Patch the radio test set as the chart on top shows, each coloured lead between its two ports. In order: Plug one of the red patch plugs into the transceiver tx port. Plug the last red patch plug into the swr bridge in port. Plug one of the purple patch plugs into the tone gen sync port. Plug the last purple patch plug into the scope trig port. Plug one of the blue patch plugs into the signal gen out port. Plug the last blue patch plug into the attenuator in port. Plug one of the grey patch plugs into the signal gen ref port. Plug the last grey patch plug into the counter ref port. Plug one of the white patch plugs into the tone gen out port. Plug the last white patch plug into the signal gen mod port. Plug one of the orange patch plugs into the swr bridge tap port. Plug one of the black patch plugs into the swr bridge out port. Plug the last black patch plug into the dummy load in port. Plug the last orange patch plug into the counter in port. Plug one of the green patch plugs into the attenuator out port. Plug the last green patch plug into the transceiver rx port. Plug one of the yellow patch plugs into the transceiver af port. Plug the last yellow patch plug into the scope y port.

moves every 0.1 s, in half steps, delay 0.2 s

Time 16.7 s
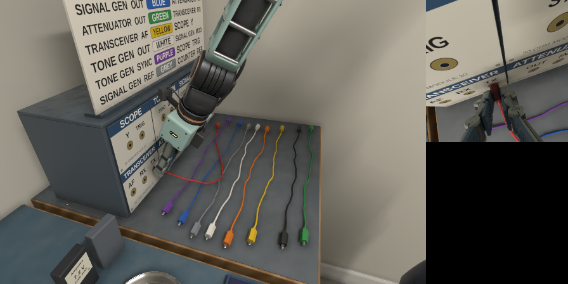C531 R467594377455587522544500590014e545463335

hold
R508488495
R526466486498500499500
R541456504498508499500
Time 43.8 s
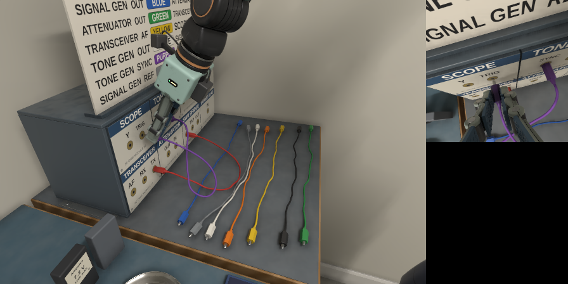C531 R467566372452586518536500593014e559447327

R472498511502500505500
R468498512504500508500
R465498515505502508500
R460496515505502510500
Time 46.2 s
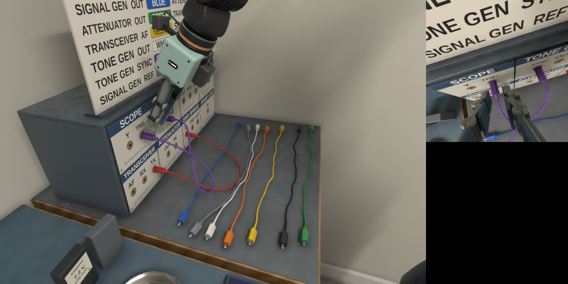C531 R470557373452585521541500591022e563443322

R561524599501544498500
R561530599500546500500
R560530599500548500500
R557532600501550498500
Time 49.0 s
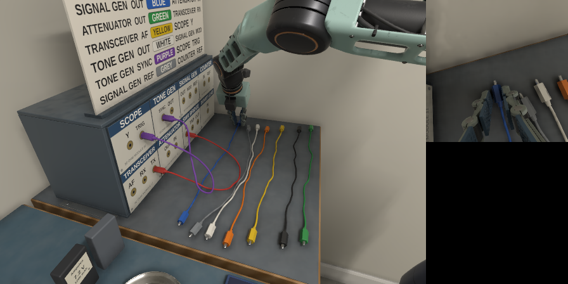C531 R522605461517586547593501464016e532508352

hold
R500498500
R500470500500496500500
R502436501500486500500
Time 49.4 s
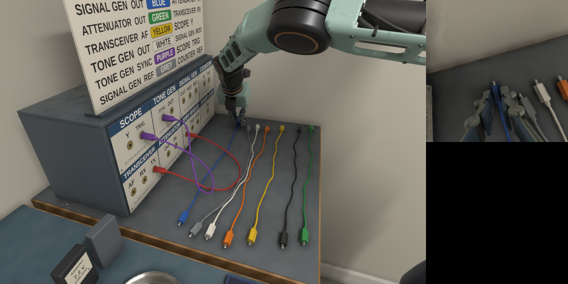C531 R522605461518586547593501464014e532508352

R503406499500470500500
R504396495500454500500
R496400482501446498500
R485418465499446497500
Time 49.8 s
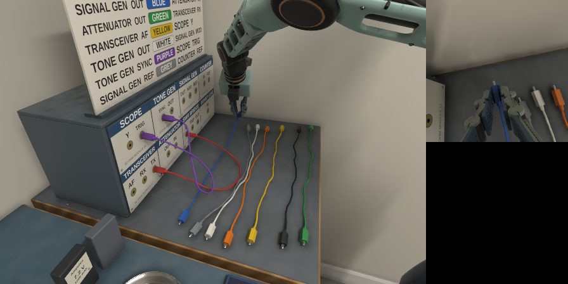C531 R522594461512586549597501475014e534496350

R474438450499444497500
R469458440499444497500
R462470435498444499500
R459476432498444499500
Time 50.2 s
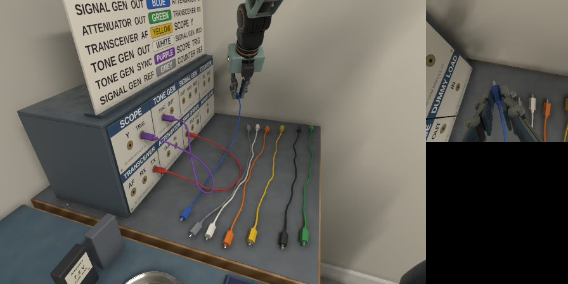C531 R519575454491586550599500517014e546468348

R457482431498444499500
R457486431500444500500
R453486430500444500500e558470521
R450486428498444499500e546480519
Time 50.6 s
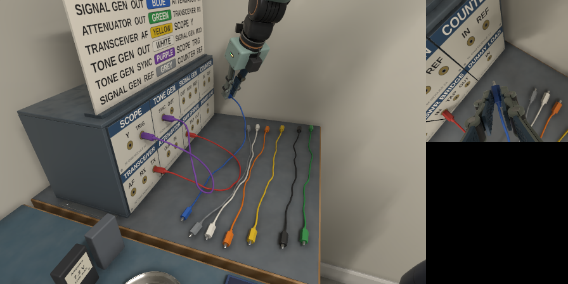C531 R510569439472586542583500556014e562453349

R441490429498446499500e533490521
R437492439500450500500e518502520
R440496472500464500500
R451504501498478499500
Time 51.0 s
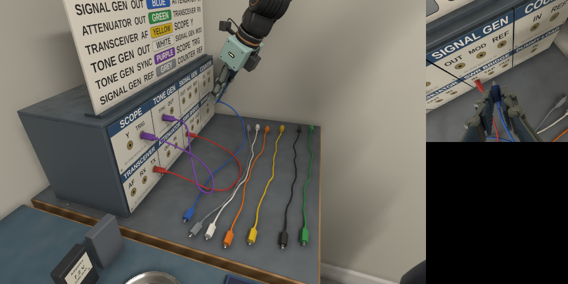C531 R499566423458586527553499585014e572448353

R471506510
R491502507499498502500
hold
hold
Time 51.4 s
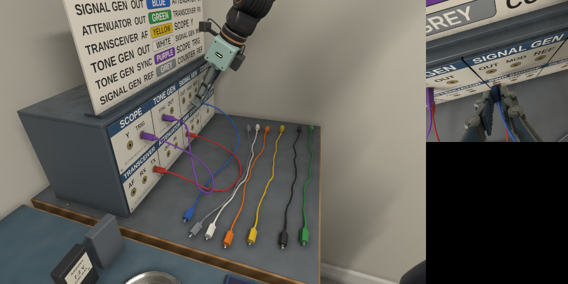C531 R488566421454587518536500593014e570452357

R500502500500500500500
R497500501
R490498503501498503500
R483498506502498505500
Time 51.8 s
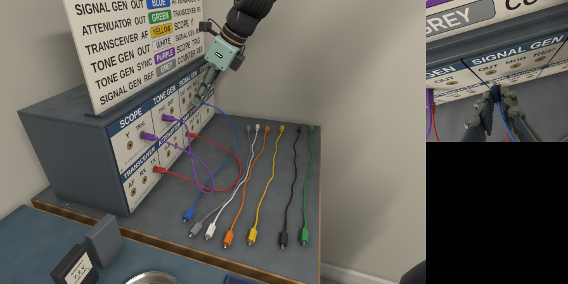C531 R488566421453586518536500593014e571452358

R483500506
R483500506
R481500506
R480500508
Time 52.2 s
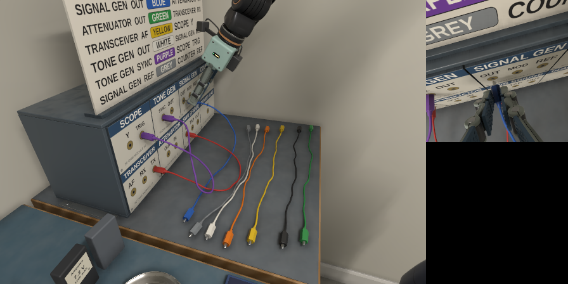C531 R486566422451585519535500594014e570453359

R475500510503500503500
R468500512504500508500
R465498513
R468498512504502508500
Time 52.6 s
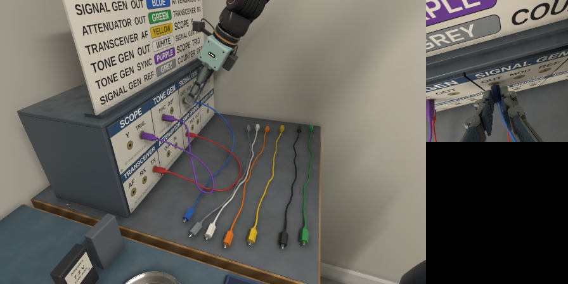C531 R484566423451586518535500594014e568455359

hold
R475498510504500506500
R490498505503500503500
R503498499502502501500
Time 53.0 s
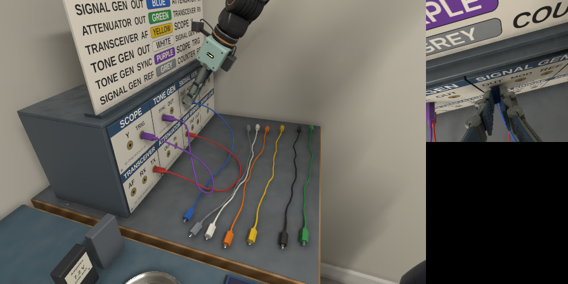C531 R482566423451585518535500594012e568456360

R504498500500502500500
R503498499500500500500
R503498499
hold
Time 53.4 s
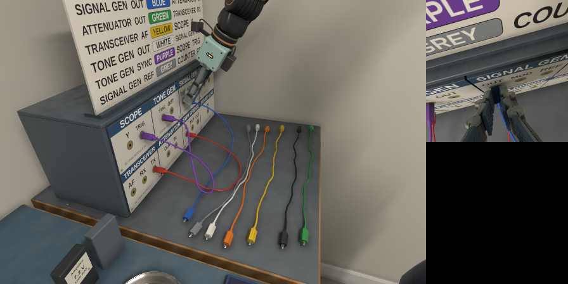C531 R482566423451585519535500594012e568455359

R503498499500500500510
hold
hold
hold
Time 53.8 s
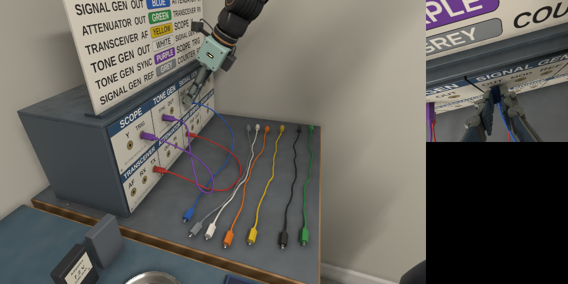C531 R483566423451585519535500594017e568455359

R505494498
R515472493
R525446484500494500500
R528432465500478500500
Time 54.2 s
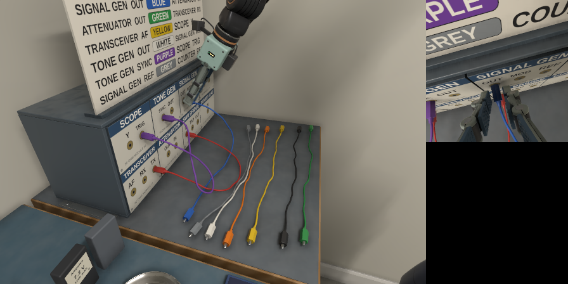C531 R484565422451585519535500594023e569454359

R521436444500464500500
R509468418499456497500
R499500397499452497500
R493518391499450497500
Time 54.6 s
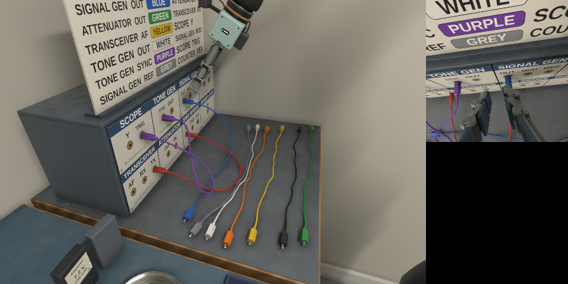C531 R489551413448585510517499599023e578446354

R493522391499446497500
R491526397501446498500e493504506
R491530398498446499500e486510510
R490534400498446499500e482516515
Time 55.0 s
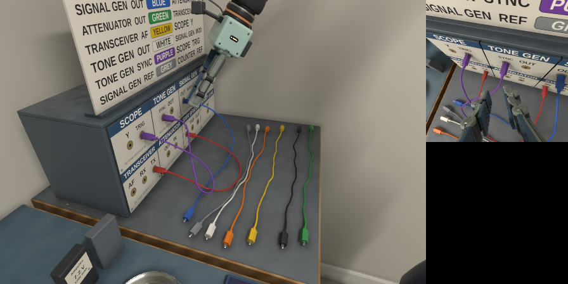C531 R488555390450586490479499598023e582444354

R491538403499446497500
R490548405501446498500
R489560415501448498500
R492580435501450498500
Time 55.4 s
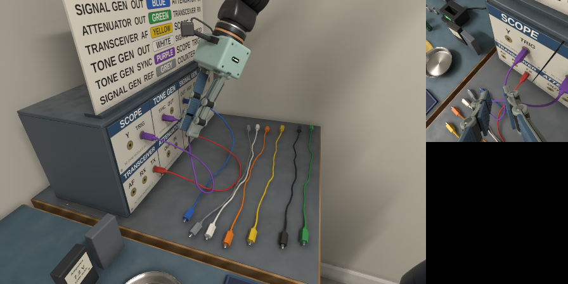C531 R486562368459586471441499581023e578447356

R493596457500450500500
R495604479500454500500
R497598497500462500500
R499578502500474500500
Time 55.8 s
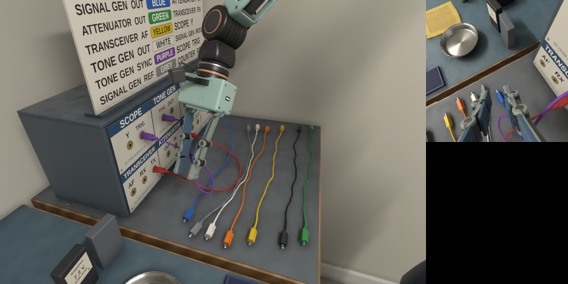C531 R484581355473587458415500553023e567459363

R499550502500484500500
R502524501
R499506502502498501500
hold
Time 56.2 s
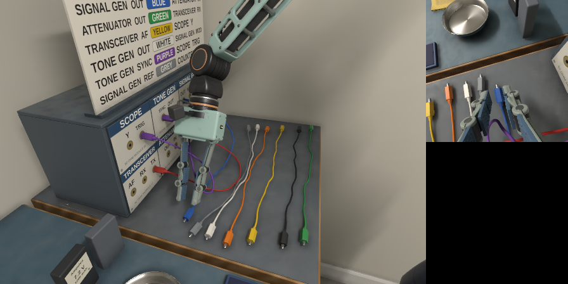C531 R484596355482586453407500537023e559474370

hold
R499522497501504498500
R497544497501506498500
R499546497500504500500
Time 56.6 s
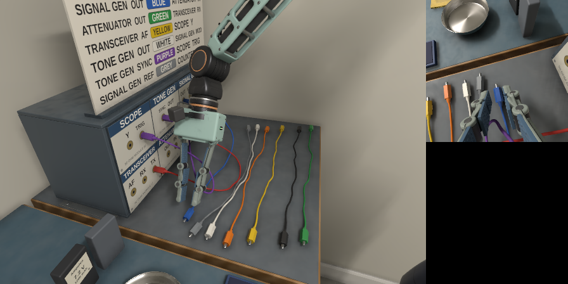C531 R484596355481587454407500537023e559474370

R500534500500502500477
R500518500
hold
hold
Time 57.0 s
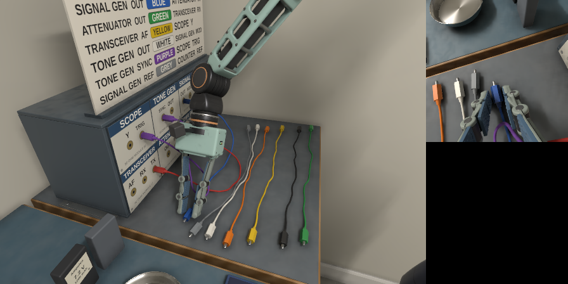C531 R484604355481587454408500539021e556480372

hold
hold
R501502498502502501500
R509484488502508501500
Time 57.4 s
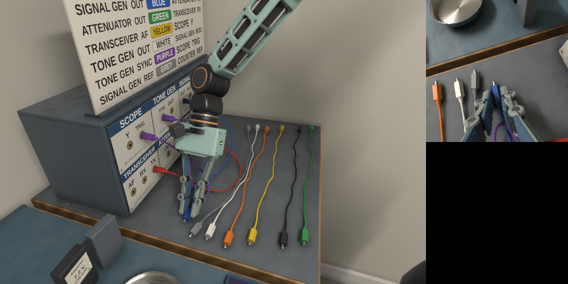C531 R484604355481587454408500539014e556480372

R520462473500518500500
R533458461499534502500
R546472457499548502500
R557486468498554499500
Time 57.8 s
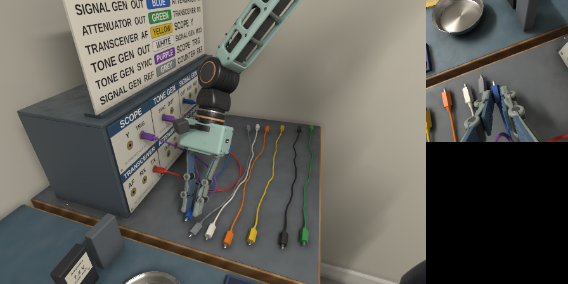C531 R487599351476587457413499549014e559474370

R565492479498556499500
R571494488498556499500
R575496498498556499500
R576496513499556497500
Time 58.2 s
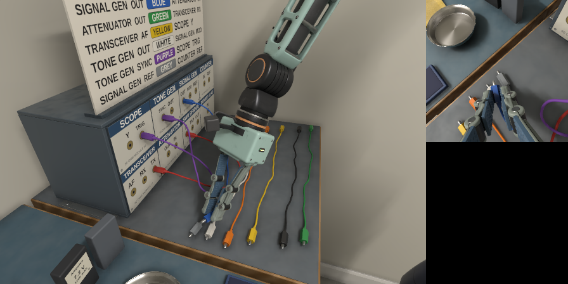C531 R499596344460587471440499580014e573461370

R575494528498556499500e598518553
R572492548500556500500e600520546
R568488570500554500500e595510526
R564486587500552500500e587494507
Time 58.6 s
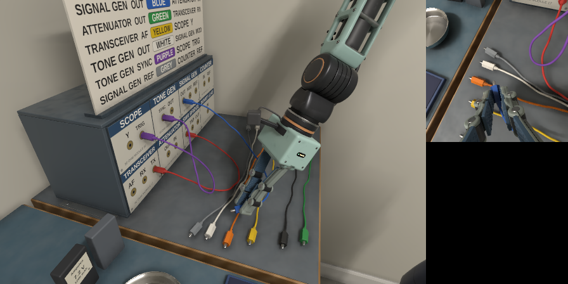C531 R516594349451587489479500598014e592462380

R559484601500548500500e577484492
R545484608501538498500e556476480
R529484613501530498500e533472474
R493488612502522501500e491478479
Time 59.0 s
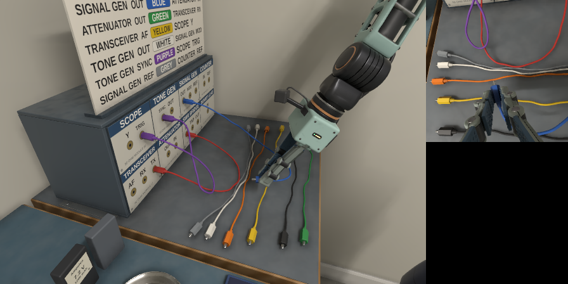C531 R529591369451587508516500599014e612461383

R456494601502516501500e448488490
R419500581503512499500
R393504552503510499500
R381508533502506501500
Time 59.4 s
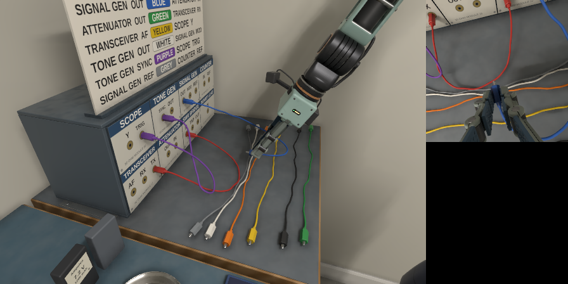C531 R525589392453587515531500595014e612457379

R380510524502504501500e384520479
R402508517e402516472
R425506513e411510463
R436506513e408508443
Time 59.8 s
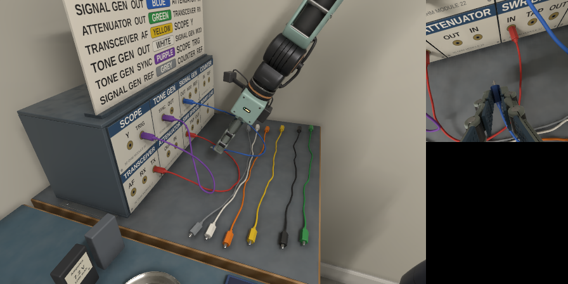C531 R500591399454587518535500593014e586458375

R439506514e401508427
R439502516500500500500e410516431
R451500516e435518451
R475500510e470512478
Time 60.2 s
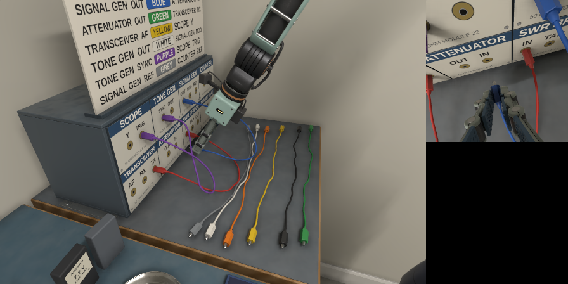C531 R487593402454587517535500594014e565460363

Re497502497
hold
hold
R500500500
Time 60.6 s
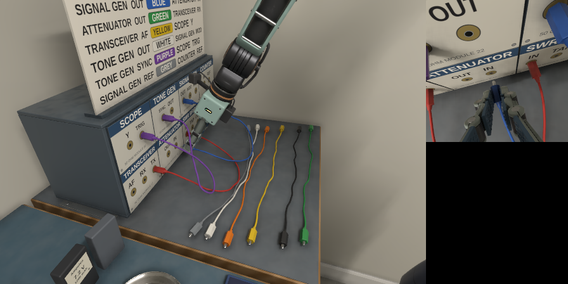C531 R482593404454587518536500593014e556463356

R500500500502500501500
hold
R495500502499502502500
R486500503499502502500e488506491
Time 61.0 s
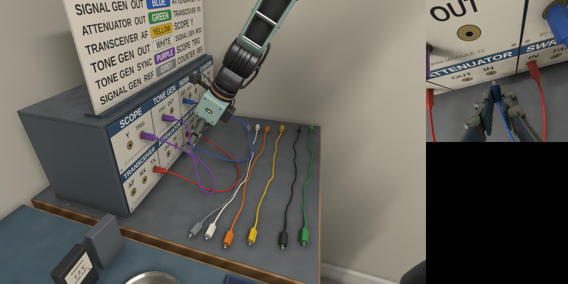C531 R482593404454587518536499593014e556463357

R483500505
R483498505
R483500506
R480500508
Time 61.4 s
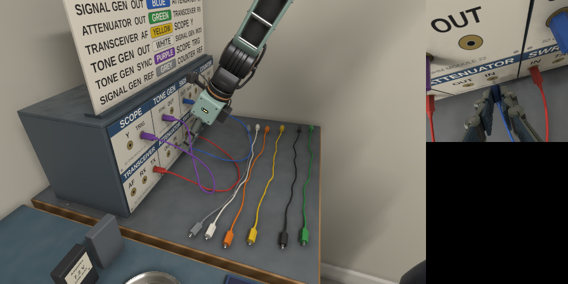C531 R479593404453586519536500593014e555464355

R478498509501502503500
R470498512502502505500
R469496514504500508500
R467496515
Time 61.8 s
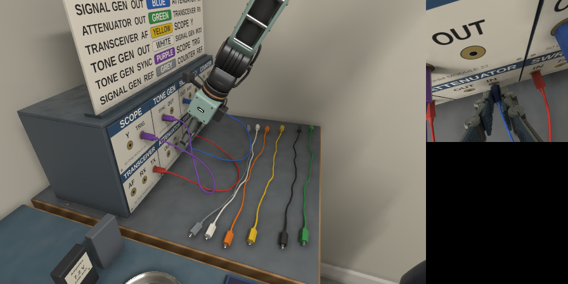C531 R477593405453586519537500593014e551466353

R470494512504500508500
hold
R482496508503502503500
R497498501502500501500
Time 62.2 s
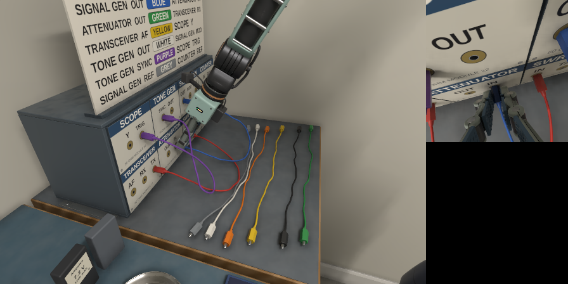C531 R476594405452586519537500593014e551467354

R504498500500500500500
hold
hold
R503498499500502500510
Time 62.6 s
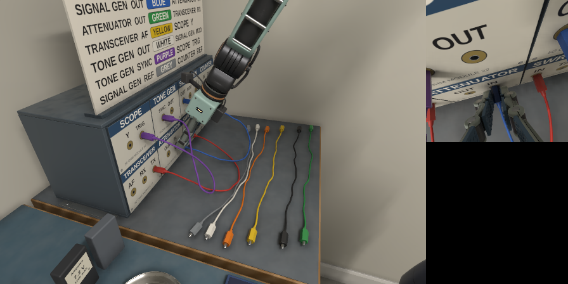C531 R476593405453586518536500593014e552466354

R503498499500500500508
hold
hold
R502500501
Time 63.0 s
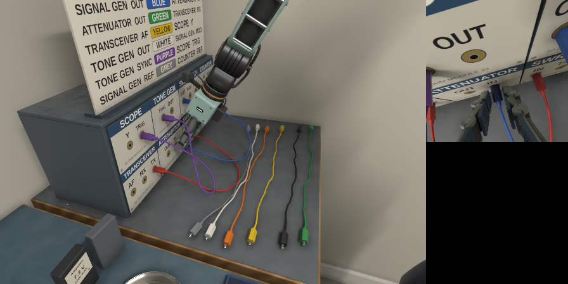C531 R477593405453586519537500593022e552465354

R515486495
R535464487
R557442478502502501500
R575430470
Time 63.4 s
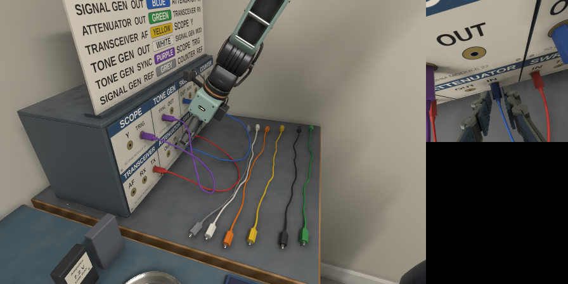C531 R479591405453586519536500593022e554464354

R577426458500490500500e573424465
R569428446498474499500e565434456
R550434427498460499500
R527442410499452497500
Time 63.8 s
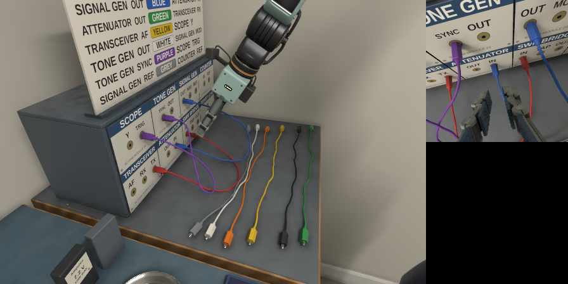C531 R494575397451585517532499595022e568449350

R502452401499450497500
R486460395499446497500
R476472393499444497500
R472484396499444497500
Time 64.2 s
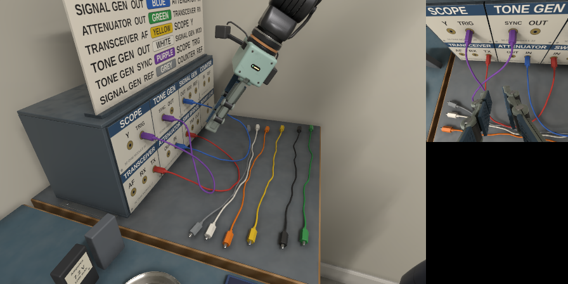C531 R498563378448586500497499600022e579439340

R469510399499444497500
R473540411501444498500
R474572426500444500500e438542535
R481596448498448499500e426560550
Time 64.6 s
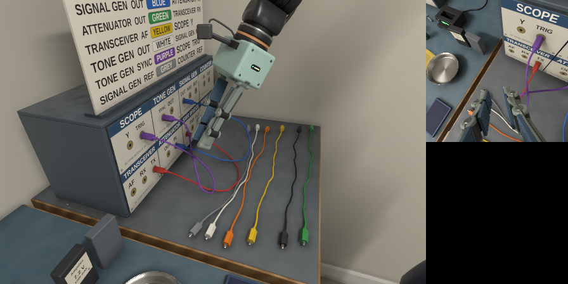C531 R493562356455587479457499590022e578438337

R488606468498452499500e425572558
R491608484500456500500
R494590493502466501500
R499566497502476501500
